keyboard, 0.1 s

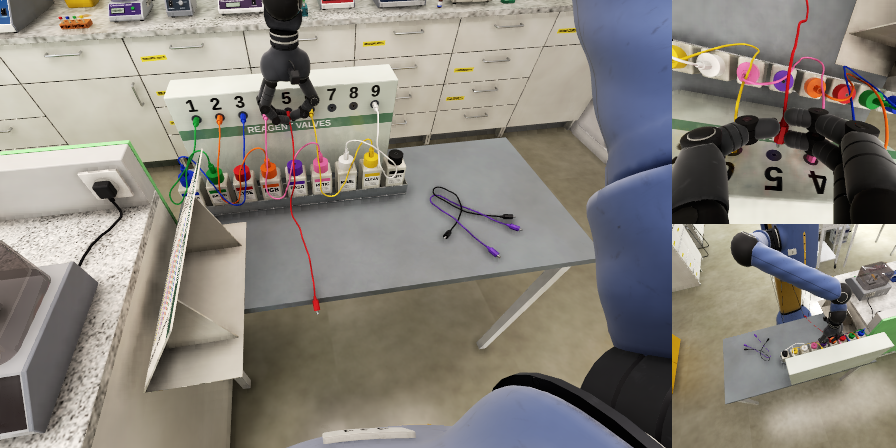R -122 457 727, -7 100 -2, -95 -7 -30, 4, tips 0 -16 158, 15 9 160, -15 11 160. Base. Camera 1507, 0 77 64, 100 0 0

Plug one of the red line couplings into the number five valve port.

> f4 w2 x4
